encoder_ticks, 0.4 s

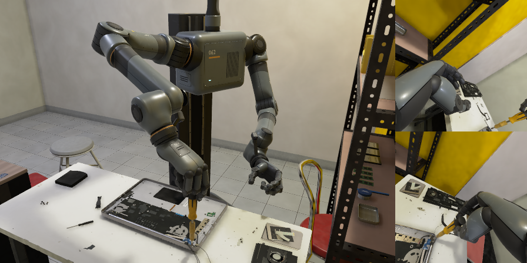R joints 75 99 -93 94 110 -29 -8, 591 -511 179, 5 1 -100, 98 18 5, 6, tips 17 31 123, 25 62 124, 6 45 63, -14 43 56. L joints 23 4 -48 81 132 21 -19, 561 -226 82, 32 -95 -4, -94 -32 9, 40, tips 16 -18 123, 26 -75 124, 6 -75 124, -13 -40 67. Torso joints 607. Camera 1070 -865 582, -73 57 -38, 61 79 1
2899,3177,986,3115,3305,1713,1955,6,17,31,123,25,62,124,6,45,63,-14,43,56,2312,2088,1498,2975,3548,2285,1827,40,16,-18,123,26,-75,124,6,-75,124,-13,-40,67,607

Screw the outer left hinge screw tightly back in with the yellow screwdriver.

2854,3078,1085,2879,3646,1471,1394,0,21,45,118,24,48,119,6,45,63,-14,43,56,2311,2087,1499,2974,3546,2284,1828,40,16,-18,123,26,-75,124,6,-74,124,-13,-41,66,608
